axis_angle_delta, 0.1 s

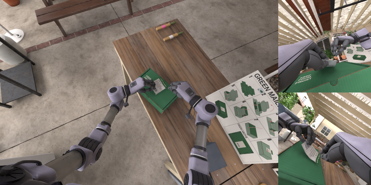R 543 -68 138, 36 56 -74, 40 63 67, 0, tips 15 41 124, 21 51 126, 5 49 125, -11 40 65, -27 38 59. L 519 31 118, 31 -81 -49, -53 28 -80, 0, tips 15 -43 124, 21 -52 125, 5 -59 124, -12 -43 56, -28 -41 51. Base. Camera 213 17 811, 34 11 -93, 31 -95 0

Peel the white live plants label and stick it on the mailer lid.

right position: 1.6 2.6 -1.5; rotation: -0.71 -0.51 -0.49 0.1; thumb: 0.1 0.4 -0.1; index: 0.0 -0.3 -0.1; middle: 0.0 -0.1 0.0; ring: 0.0 0.0 -0.3; little: 0.0 0.0 -0.3
left position: -0.6 0.3 -1.7; rotation: 0.69 0.59 -0.43 0.1; thumb: 0.2 -0.7 -0.2; index: -0.1 0.8 -0.4; middle: 0.0 0.1 0.0; ring: 0.0 0.0 0.0; little: 0.0 0.1 0.1
base: 0.0 0.0 0.0
